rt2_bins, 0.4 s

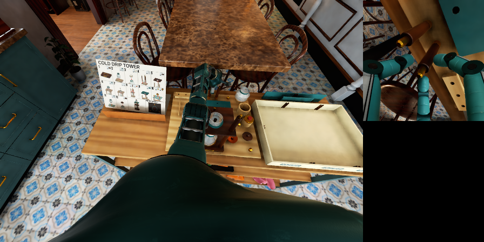R 682 -324 115, 28 -19 -94, -24 94 -26, 36, tips 0 -26 153, 23 13 153, -23 13 152. Base. Head -11 59. Camera 97 -13 737, 51 -10 -85, -19 -98 0

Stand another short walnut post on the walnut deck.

0 128 128 117 128 128 128 193 128 128 128 128 128 128 128 128 128 128 128 128 128 128
